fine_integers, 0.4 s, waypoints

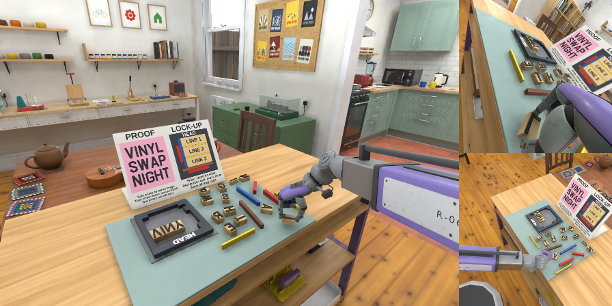R 648 -77 50, 0 0 -100, 67 74 0, 19, tips 15 17 122, 15 70 123, 7 32 77, -8 29 69, -16 30 61. Base. Camera 144 388 550, 83 -40 -38, -43 -90 1
64755,-7710,5021,-11229,-29287,1,1895,1487,1720,12189,1516,6986,12299,676,3246,7688,-776,2873,6949,-1647,3029,6100,0,0,0

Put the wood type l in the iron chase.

68518,563,7487,-13867,-28207,54,420,1518,2553,12079,1616,6131,12187,674,3201,7402,-780,2836,6642,-1659,3122,5960,0,-3,0
